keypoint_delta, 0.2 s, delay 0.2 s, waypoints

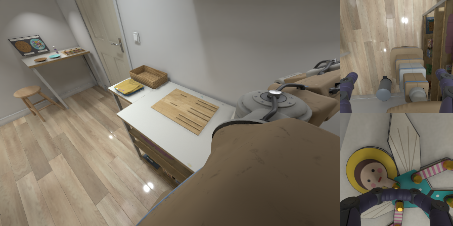R 533 551 428, 0 100 0, -22 0 -98, 0, tips 0 -6 129, 0 4 129. L -374 174 42, 0 100 0, 64 0 77, 126, tips 0 75 146, 0 -74 147. Base. Head -50 45. Camera 585, 0 71 71, 100 0 0

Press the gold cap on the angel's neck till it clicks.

R499511500502500503500500494t500515489i500477481 L500500499500500500500500500 B499500500 E501500
